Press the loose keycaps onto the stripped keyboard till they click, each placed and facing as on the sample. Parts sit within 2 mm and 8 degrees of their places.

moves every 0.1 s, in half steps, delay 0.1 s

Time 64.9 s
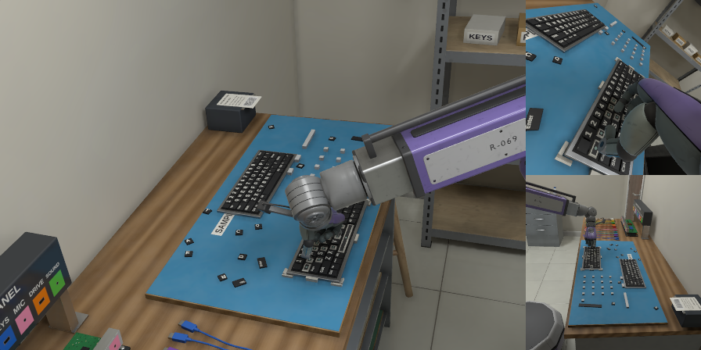C532 R506704503491600502537502593011t517526605i518569605m507535581r492530575l482532565e528647477

Rm500501503l500500504
hold
Rm500501503 B499496500
B495484500
Rm499500502 B490469500
B486460501
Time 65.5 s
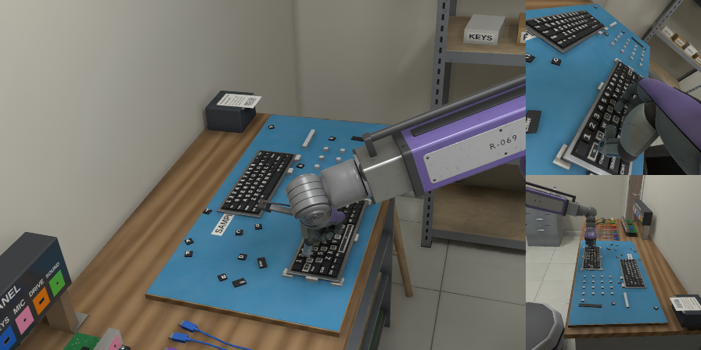C532 R507704505491600502537501593011t517526604i517569605m507536585r491531578l482532570e529647479

B486461501
Rm500500501 B490471500
B496487500
hold
hold
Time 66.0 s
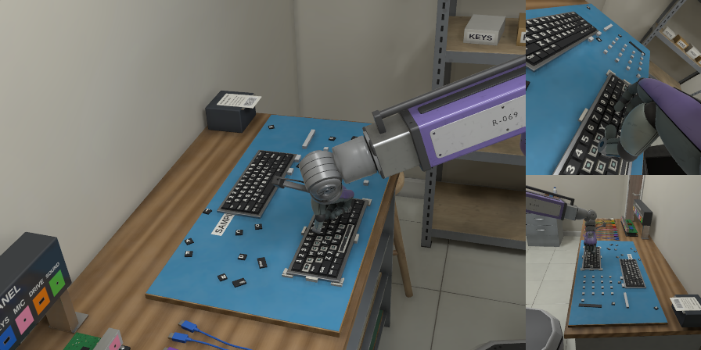C532 R513704522491600502537502593011t517526604i518569605m506536587r491531578l482532570e535646495

R500500500
hold
hold
hold
hold
